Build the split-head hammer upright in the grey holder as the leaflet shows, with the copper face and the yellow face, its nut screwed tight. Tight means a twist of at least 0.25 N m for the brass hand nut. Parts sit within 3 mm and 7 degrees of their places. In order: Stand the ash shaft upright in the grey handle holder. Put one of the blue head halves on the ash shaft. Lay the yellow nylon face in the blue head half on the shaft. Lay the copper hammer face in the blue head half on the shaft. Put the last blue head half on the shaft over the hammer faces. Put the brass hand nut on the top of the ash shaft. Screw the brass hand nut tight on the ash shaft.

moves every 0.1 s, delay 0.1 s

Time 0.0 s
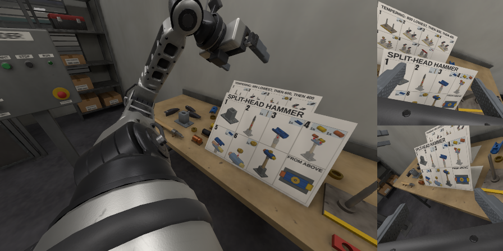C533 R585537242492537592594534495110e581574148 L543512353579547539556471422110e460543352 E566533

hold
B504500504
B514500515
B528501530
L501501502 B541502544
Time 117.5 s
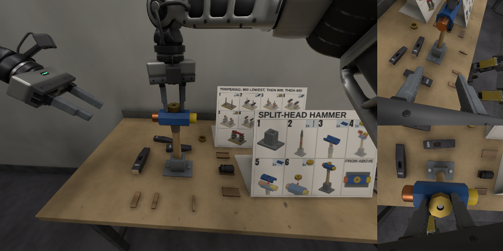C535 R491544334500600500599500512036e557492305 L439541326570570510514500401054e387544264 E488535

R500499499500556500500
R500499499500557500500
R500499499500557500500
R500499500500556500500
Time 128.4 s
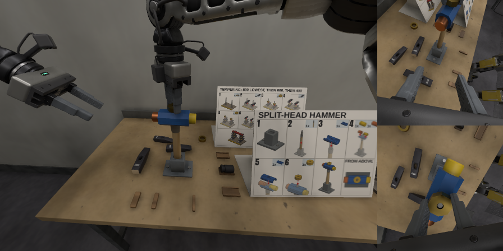C535 R491544334500600500550500413035e554485299 L439541326570570510514500401054e387544264 E488535

hold
hold
hold
hold
hold
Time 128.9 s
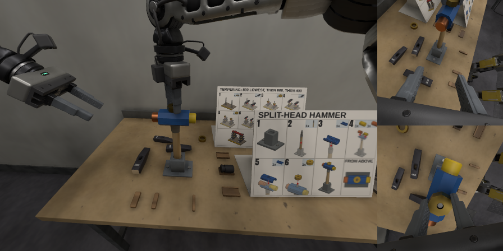C535 R491544334500600500549500413035e554485299 L439541326570570510514500401054e387544264 E488535

R500500500500502500500
R500500500500505500500
R500500500500506500500
R500500500500506500500
R500500500500500500500
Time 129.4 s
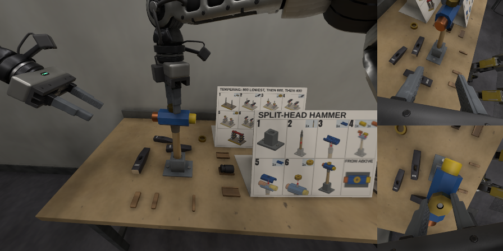C535 R491544334500600500545500411035e554485299 L439541326570570510514500401054e387544264 E488535

hold
hold
hold
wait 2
R500500500500502500500
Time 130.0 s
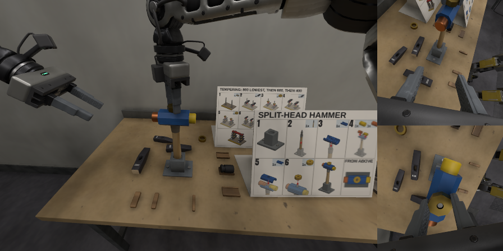C535 R491544334500600500545500411035e554485299 L439541326570570510514500401054e387544264 E488535

R500500500500504500500
R500500500500505500500
R500500500500505500500
R500500500500506500500
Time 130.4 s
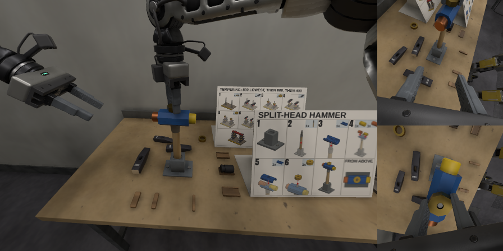C535 R491544334500600500542500409035e554485299 L439541326570570510514500401054e387544264 E488535

R500500500500506500500
hold
R500500500500503500500
hold
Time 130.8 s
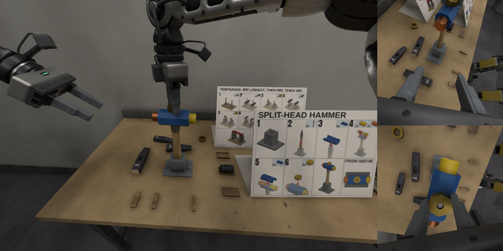C535 R491544334500600500538500407035e553484299 L439541326570570510514500401054e387544264 E488535

hold
R500500500500497500500
R500500499500494500500
R500500499500495500500
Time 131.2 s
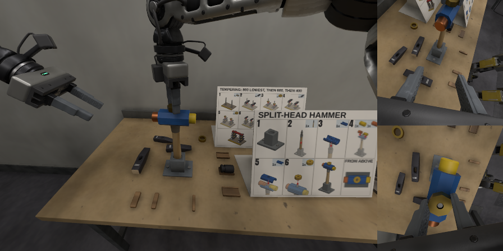C535 R491544334500600500539500408035e553484299 L439541326570570510514500401054e387544264 E488535

hold
hold
R500500500500499500517
hold
